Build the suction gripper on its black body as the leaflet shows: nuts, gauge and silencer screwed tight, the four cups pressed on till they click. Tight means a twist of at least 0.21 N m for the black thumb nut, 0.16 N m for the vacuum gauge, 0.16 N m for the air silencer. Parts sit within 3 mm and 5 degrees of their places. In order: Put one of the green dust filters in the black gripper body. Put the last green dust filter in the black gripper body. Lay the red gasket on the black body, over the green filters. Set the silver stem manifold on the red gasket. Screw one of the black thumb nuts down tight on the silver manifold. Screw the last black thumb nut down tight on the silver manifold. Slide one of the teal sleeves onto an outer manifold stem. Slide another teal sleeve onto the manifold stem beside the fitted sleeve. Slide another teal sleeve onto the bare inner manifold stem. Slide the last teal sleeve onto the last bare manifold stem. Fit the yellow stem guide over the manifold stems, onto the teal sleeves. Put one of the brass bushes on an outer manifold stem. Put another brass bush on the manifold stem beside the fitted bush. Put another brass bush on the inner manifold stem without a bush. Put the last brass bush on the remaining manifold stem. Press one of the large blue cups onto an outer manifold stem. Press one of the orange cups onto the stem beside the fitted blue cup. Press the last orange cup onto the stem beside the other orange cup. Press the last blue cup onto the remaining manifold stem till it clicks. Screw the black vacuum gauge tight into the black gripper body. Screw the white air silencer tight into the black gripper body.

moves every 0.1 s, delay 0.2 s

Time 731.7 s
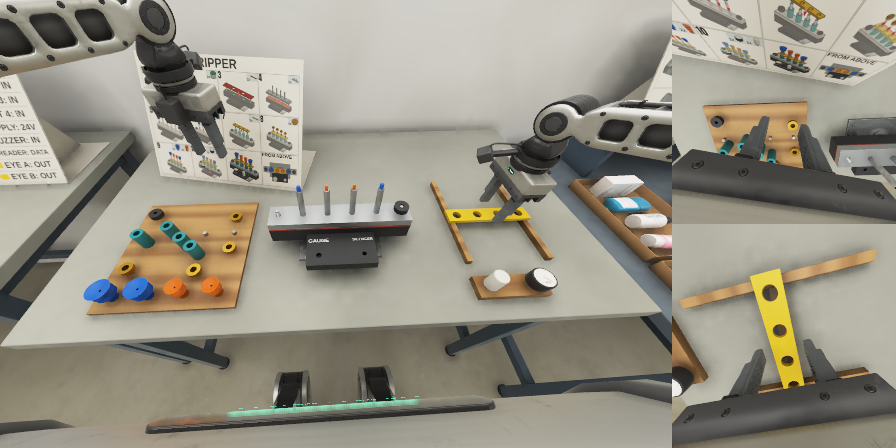C552 R590598341500600500495500600054e618523278 L427572354501600500598500481041e394514289 E497552

L451519483500491501500
L452522483500491500500e479507476
L453525484499492500500
L459527486500493500500
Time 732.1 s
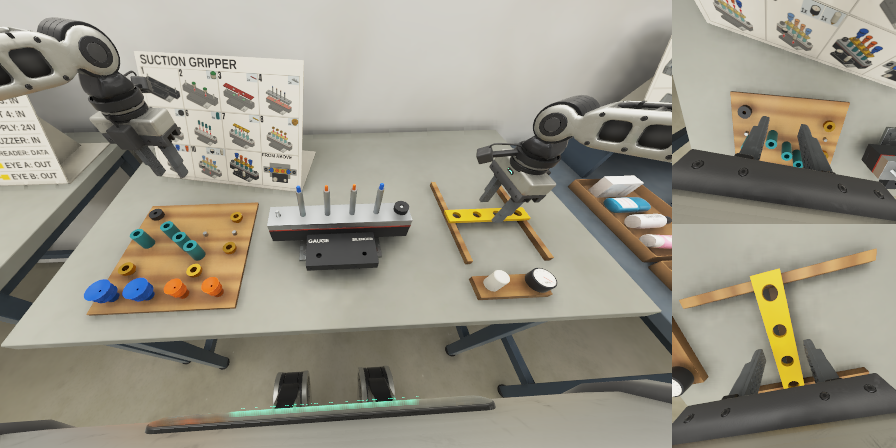C552 R590598341500600500495500600054e618523278 L405580346500600500600500495041e383518277 E497552

L467529489500493500500
L478528492
L487524496500498501500
L495519498
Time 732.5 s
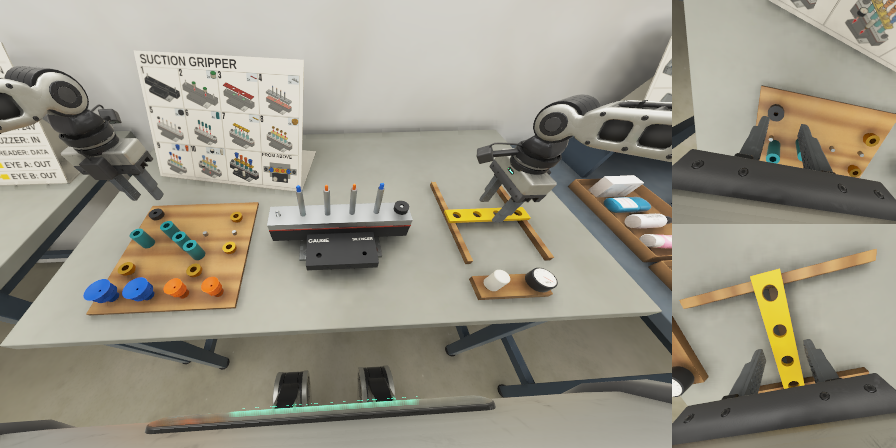C552 R590598341500600500495500600054e618523278 L391592341501600500600499504041e379523271 E497552

L499513500500499500500
L500507500
hold
hold
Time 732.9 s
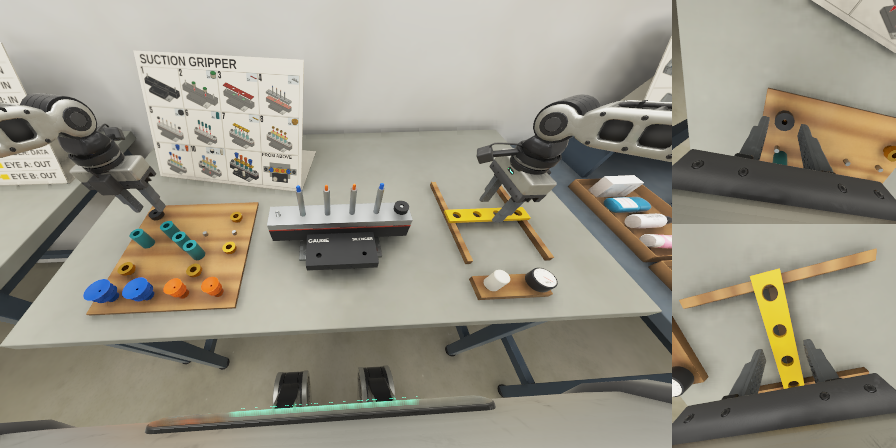C552 R590598341500600500495500600054e618523278 L389598341500600500600500505041e379526271 E497552

hold
hold
L500506500
L501512500
L501513500
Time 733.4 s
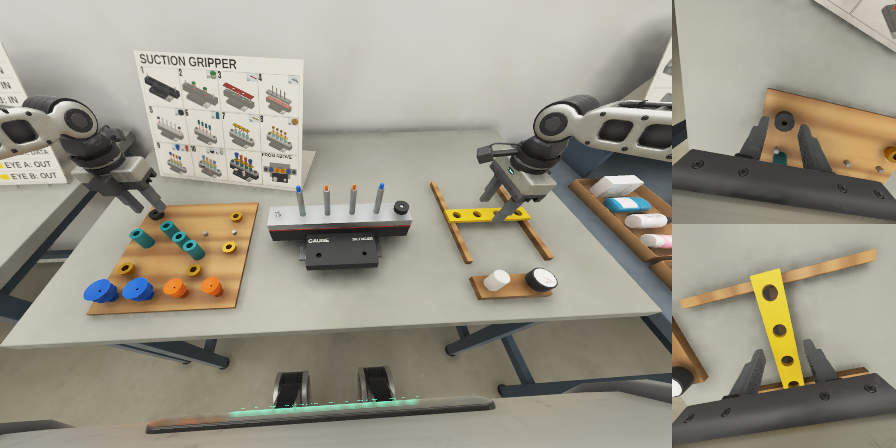C552 R590598341500600500495500600054e618523278 L389599341500600500600500505041e379526271 E497552

L500510500
hold
L500501500
L500500500500500500478
